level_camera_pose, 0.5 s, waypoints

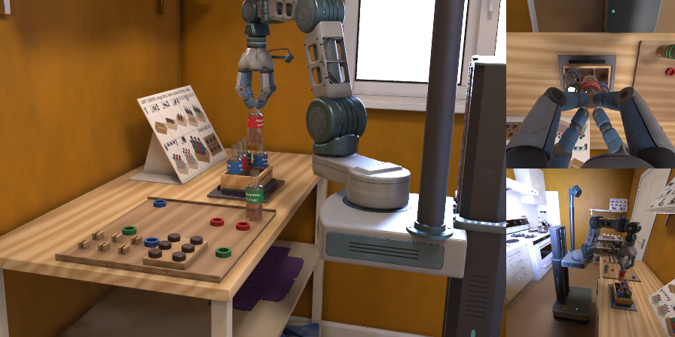R 11 256 1801, -1 100 -1, -88 -1 -48, 16, tips 0 -17 157, 18 0 157, 0 18 157, -17 0 157. Base. Camera 1331, 0 25 97, 100 -1 0
R503564700499600499412499452016t500500500i500500500m500500500r500500500 B500500500

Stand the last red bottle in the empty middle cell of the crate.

R504581703499600500412499452001t500510495i483500491m500482491r517500491
